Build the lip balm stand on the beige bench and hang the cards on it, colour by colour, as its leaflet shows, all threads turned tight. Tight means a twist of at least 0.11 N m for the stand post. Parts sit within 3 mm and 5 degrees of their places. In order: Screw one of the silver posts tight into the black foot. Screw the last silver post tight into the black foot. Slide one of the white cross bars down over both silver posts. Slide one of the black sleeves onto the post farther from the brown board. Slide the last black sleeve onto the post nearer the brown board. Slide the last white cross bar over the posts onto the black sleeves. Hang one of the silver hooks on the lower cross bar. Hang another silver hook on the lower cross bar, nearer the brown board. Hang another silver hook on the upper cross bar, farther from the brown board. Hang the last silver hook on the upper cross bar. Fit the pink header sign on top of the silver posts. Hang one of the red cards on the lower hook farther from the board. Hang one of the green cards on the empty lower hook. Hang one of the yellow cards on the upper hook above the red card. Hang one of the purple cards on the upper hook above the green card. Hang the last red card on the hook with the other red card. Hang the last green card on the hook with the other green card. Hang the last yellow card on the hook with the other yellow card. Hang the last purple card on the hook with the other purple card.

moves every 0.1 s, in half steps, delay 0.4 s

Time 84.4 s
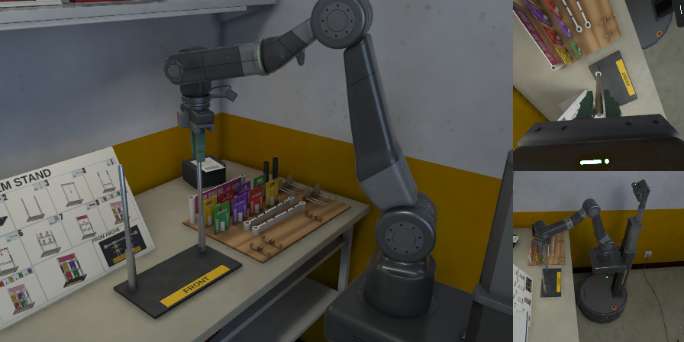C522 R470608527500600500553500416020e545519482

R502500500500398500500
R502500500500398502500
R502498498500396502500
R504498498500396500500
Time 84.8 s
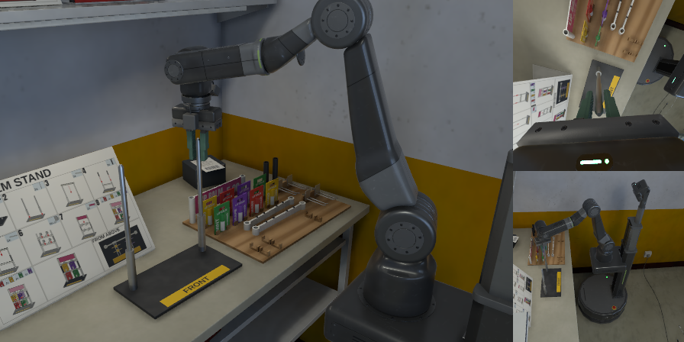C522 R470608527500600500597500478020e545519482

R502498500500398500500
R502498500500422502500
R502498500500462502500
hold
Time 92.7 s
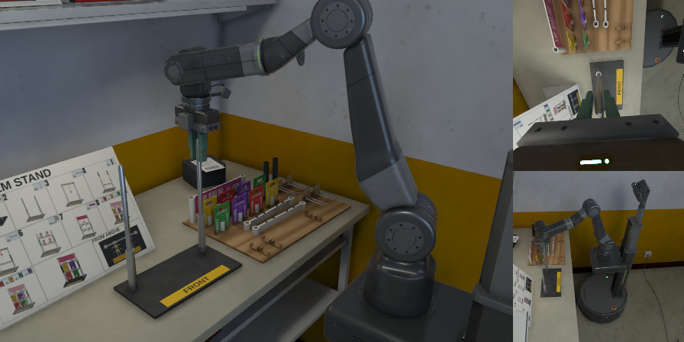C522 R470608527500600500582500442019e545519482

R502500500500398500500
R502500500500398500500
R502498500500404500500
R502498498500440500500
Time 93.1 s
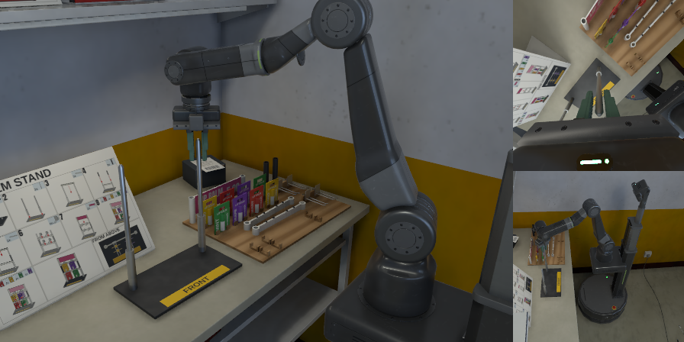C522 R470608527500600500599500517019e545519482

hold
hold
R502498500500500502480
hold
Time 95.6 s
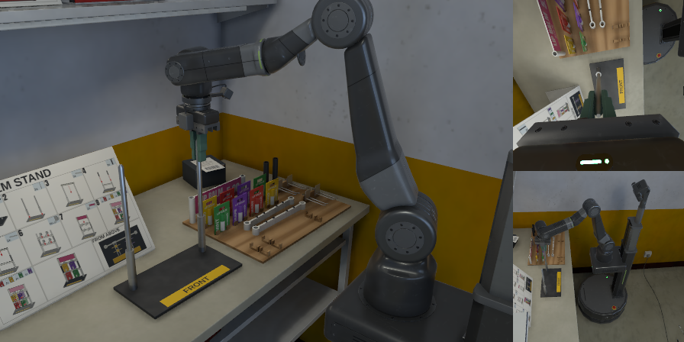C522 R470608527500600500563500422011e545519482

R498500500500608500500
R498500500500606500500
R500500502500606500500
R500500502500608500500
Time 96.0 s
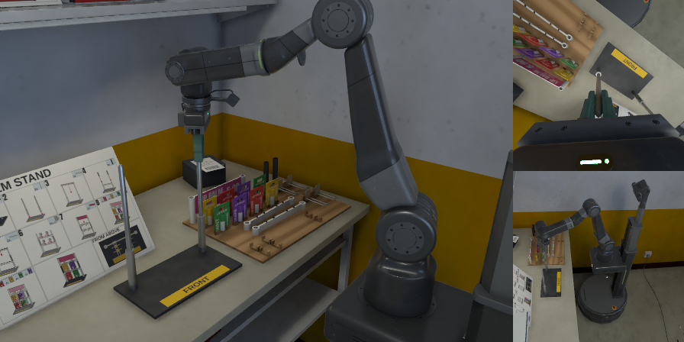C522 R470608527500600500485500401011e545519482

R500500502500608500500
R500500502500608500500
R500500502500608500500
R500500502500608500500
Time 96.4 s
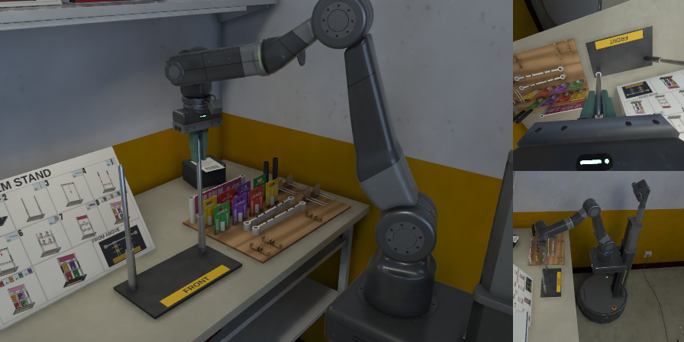C522 R470608527500600500418500443011e545519482

R502500502500608500500
R502498502500608500500
R502498502500606500500
R502498502500606500500
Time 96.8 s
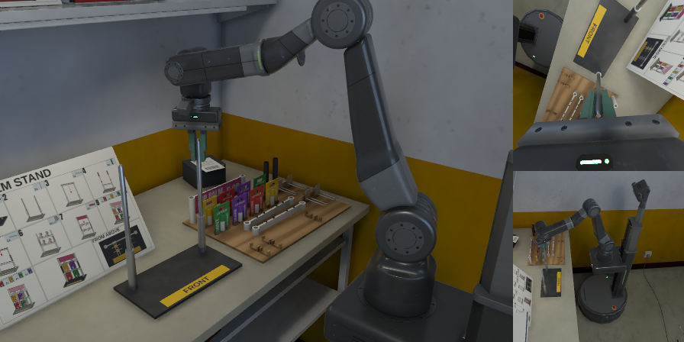C522 R470608527500600500402500522011e545519482

R502498500500608500500
R504498500500600500500
R504498500500562500500
R502498500500522500500
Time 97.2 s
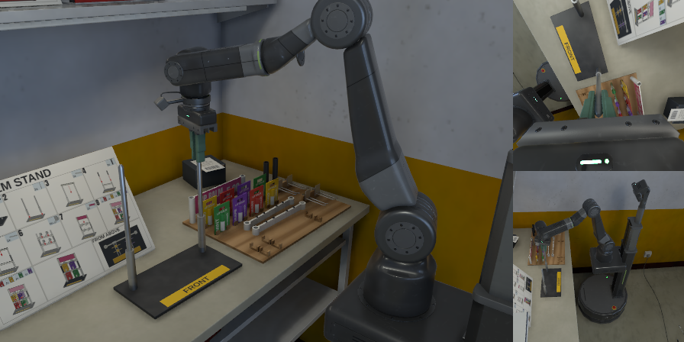C522 R470608527500600500449500586011e545519482

hold
hold
R504498500500500500510
R504498500500500500509
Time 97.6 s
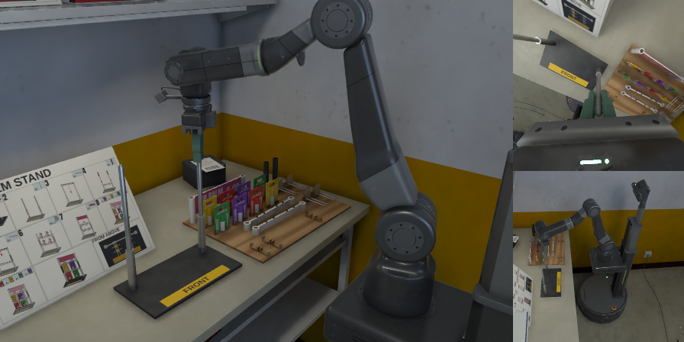C522 R470608527500600500514500599011e545519482

hold
hold
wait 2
R502500498500492500500
R502500498500456500500
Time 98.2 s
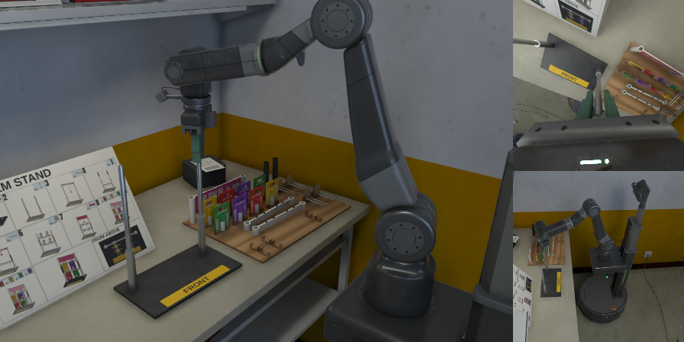C522 R470608527500600500516500599020e545519482

R502498498500418500500
R502498500500400500500
R502498500500398500500
R502498500500398500500
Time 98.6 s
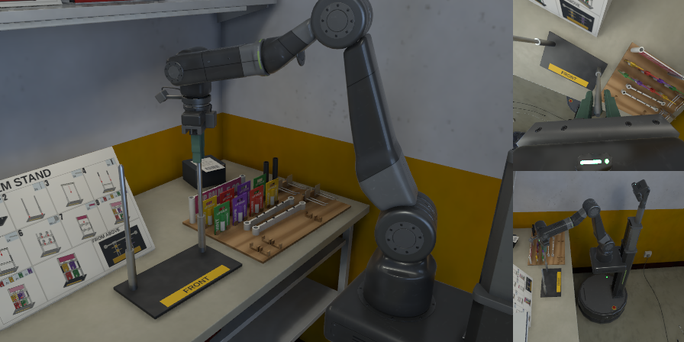C522 R470609527500600500509500600020e545519482

R502498498500396500500
R502500498500396500500
R502500500498398500500
R502498500498398500500
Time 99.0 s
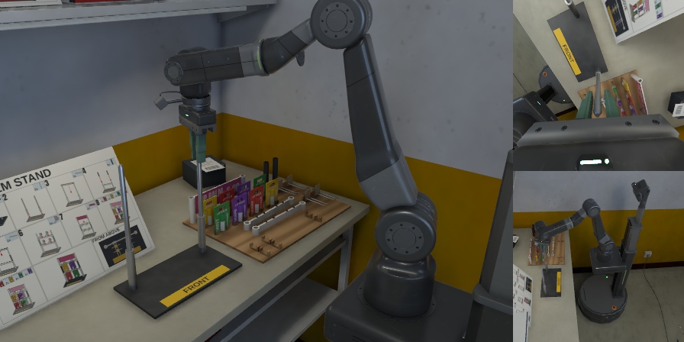C522 R470608527500600500439500579020e545520482

R502498500500398502500
R504498498500398502500
R504498498500398500500
R502498500500398500500
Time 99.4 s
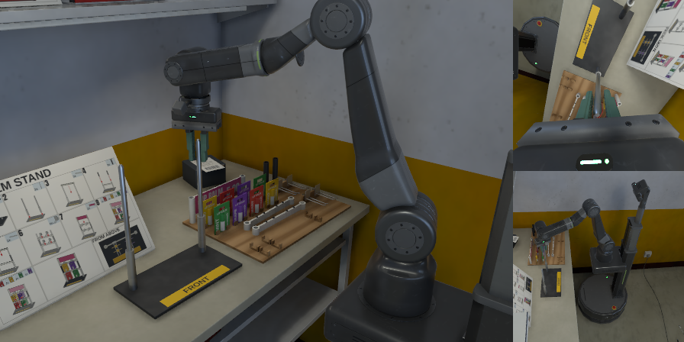C522 R470609527500600500401500513020e544520482

R502498500500396500500
R502500500500396500500
R502500498500398500500
R502498498500398500500
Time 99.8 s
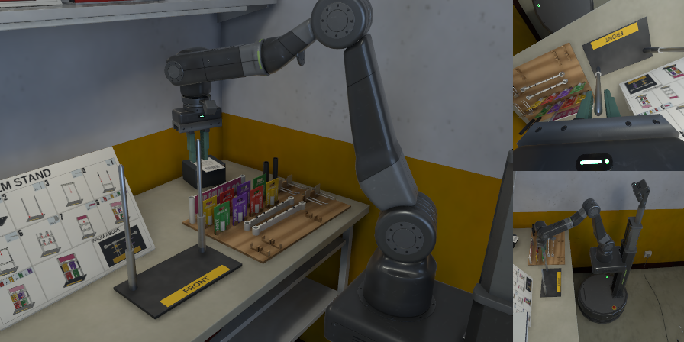C522 R470608527500600500421500439020e545519482

R504498500500398502500
R502498500500398502500
R502498500500398500500
R502498498500396500500
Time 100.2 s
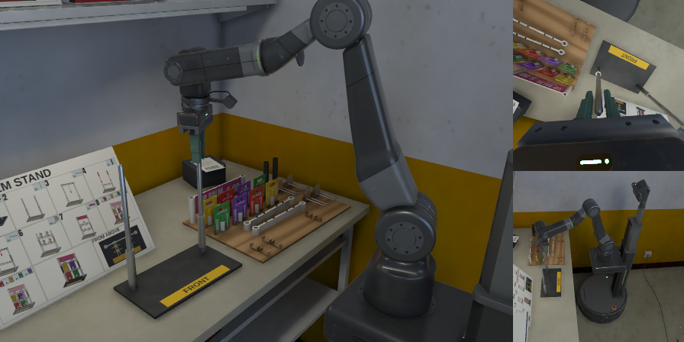C522 R470609527500600500488500401020e544520482

R502498498500396500500
R502498500500398502500
R502500500500398502500
R504500500500398500500
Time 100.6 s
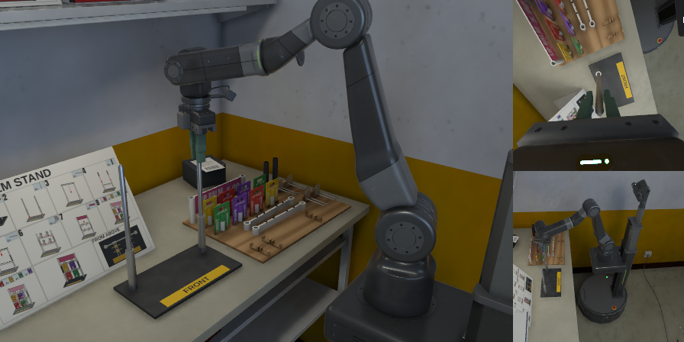C522 R470608527500600499561499421020e545520482

R504498498502398500500
R502498498500398502500
R502498498500396502500
R502498500500396500500
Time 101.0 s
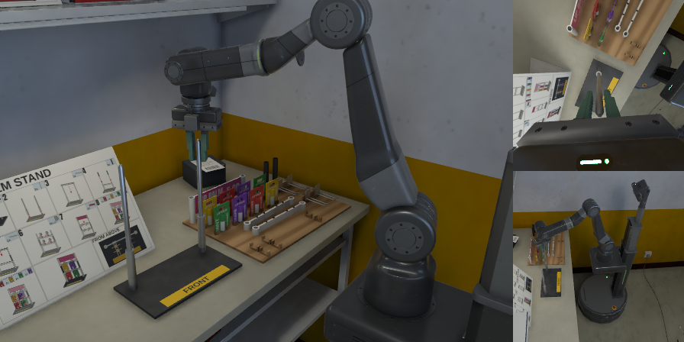C522 R470609527500600499599500488020e545520482

R502498500500404500500
R502500500500442500500
hold
R502498498500498500500
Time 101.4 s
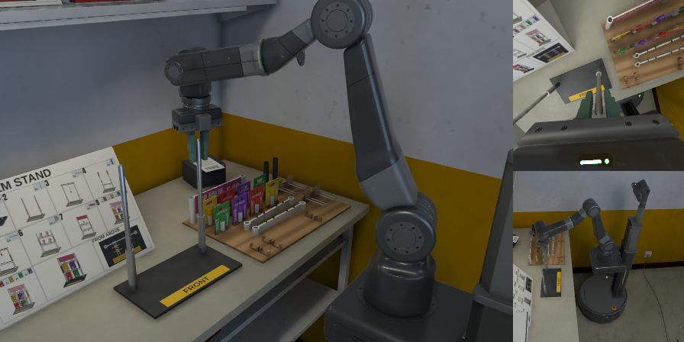C522 R470608527500600500579500562020e545519482

R502498498500500502480
hold
R504498500500500500500
hold
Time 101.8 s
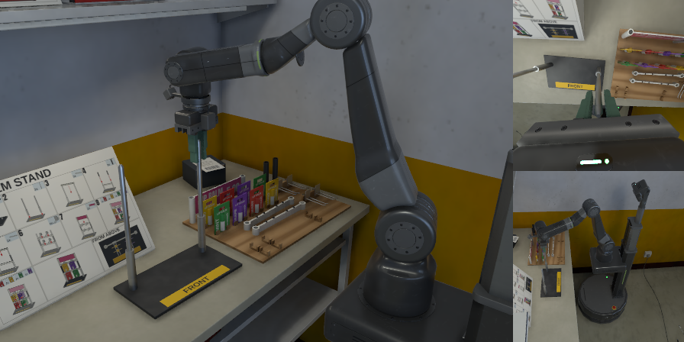C522 R470609527500600500552500585020e545520482

hold
hold
R502498500500502500500
R502500500500516500500
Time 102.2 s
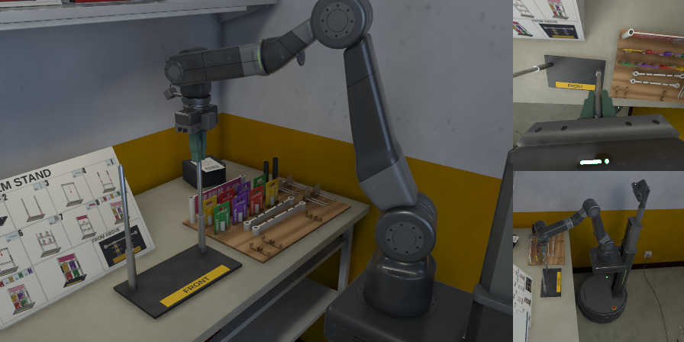C522 R470608527500600500552500586012e545519482

R502500500500534500500
R502500500500566500500
R502500498500594500500
R502500498500604500500
R502500500500606500500
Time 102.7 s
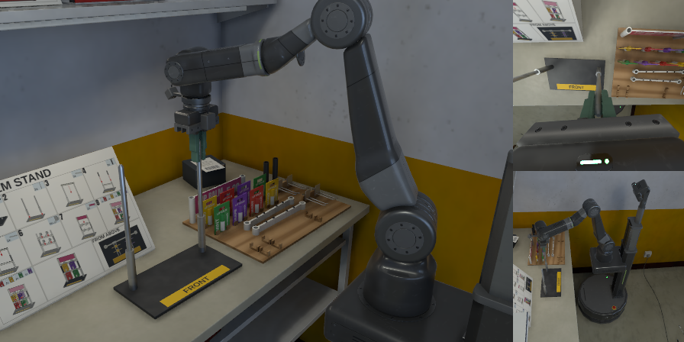C522 R470608527500600500559500581011e545519482

R502500500500608500500
R502500498500608500500
R502500498500608500500
R500500500500608500500
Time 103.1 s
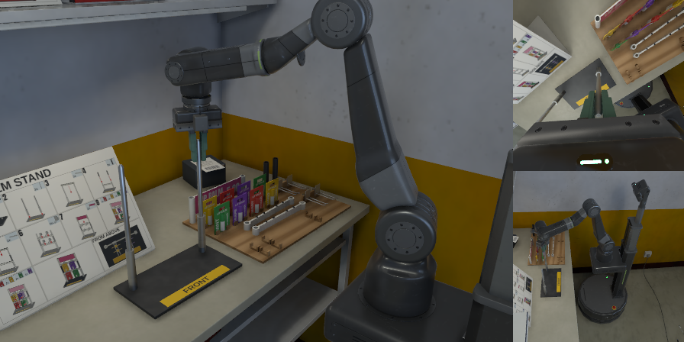C522 R470609527500600500597500524011e545519482

R500500500500608500500
R500500500500608500500
R500500500500606500500
R500500500500606500500
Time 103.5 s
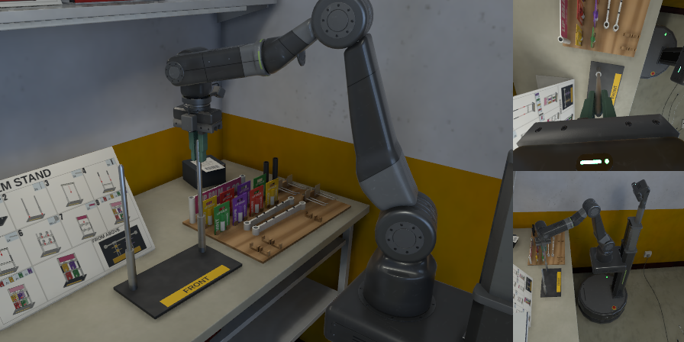C522 R470609527500600500583500445011e545519482

R500500500500608500500
R500500500500608500500
R500500500500608500500
R500500500500608500500
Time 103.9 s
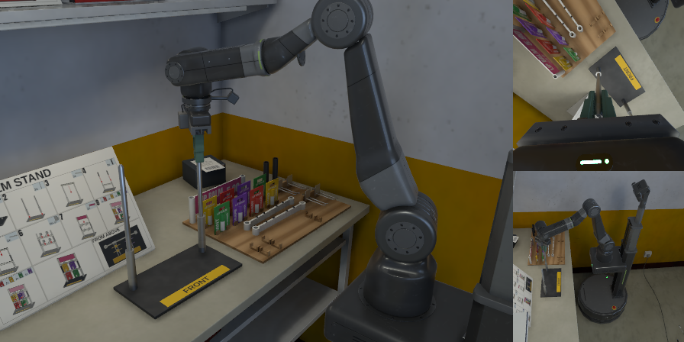C522 R470609527500600500517500401011e545519482

R500500500500606500500
R500500500500606500500
R500500500500608500500
R500500500500608500500
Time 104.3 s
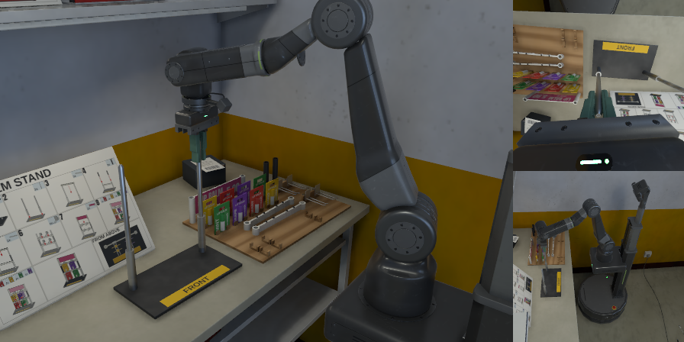C522 R470609527500600500439500421011e545519482

R500498502500608500500
R502498502500608500500
R502498500500608500500
R502498500500608500500
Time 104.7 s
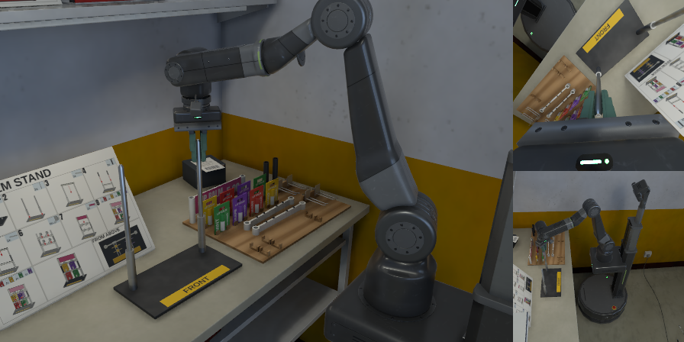C522 R470609527500600500400500491011e545519482

R502498500500606500500
R502498500500606500500
R502498500500608500500
R502498500500600500500
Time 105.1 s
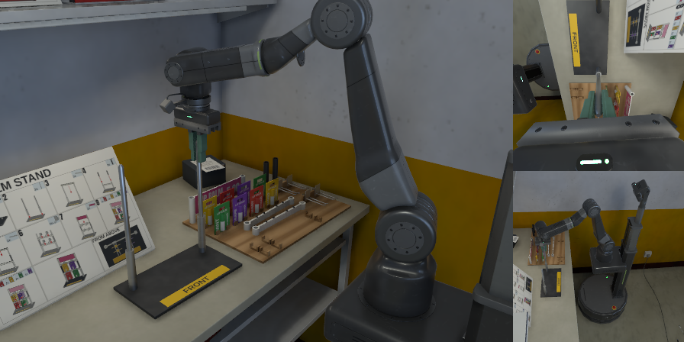C522 R470609527500600500426500567011e545519482

R502498500500562500500
R502498500500522500500
hold
hold
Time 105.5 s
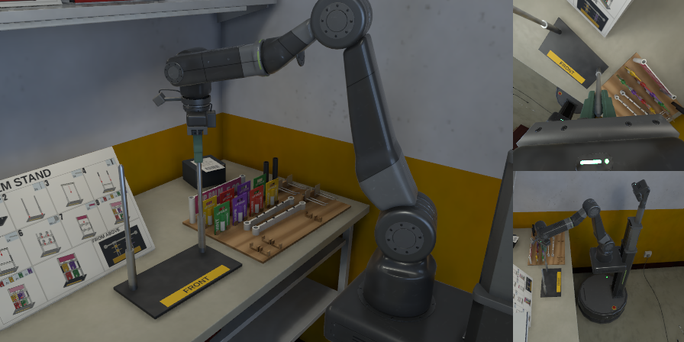C522 R470609527500600500498500600011e545519482

R502498500500500500510
R502498500500500500509
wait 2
R502498498500492500500
R502500498500456500500
